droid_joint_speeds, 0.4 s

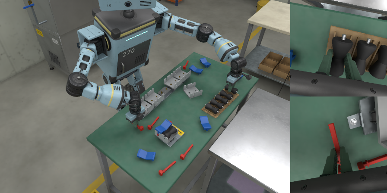R joints 105 50 -114 108 81 -67 -126, 437 -266 30, 0 0 -100, -10 100 0, 9. L joints 98 35 -100 44 96 -74 15, 619 402 45, 1 0 -100, 10 -99 0, 27. Torso joints 480. Base. Camera 1202 -788 1150, -57 44 -69, 63 77 -3

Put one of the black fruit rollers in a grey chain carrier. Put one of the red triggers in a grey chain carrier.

[0.30, 0.08, 0.18, 0.30, 0.24, -0.34, 1.39, 1.00, 0.38, 0.34, -0.09, 0.73, -0.01, -0.22, 0.40, 0.81, -0.001, 0.000, 0.000, 0.000]
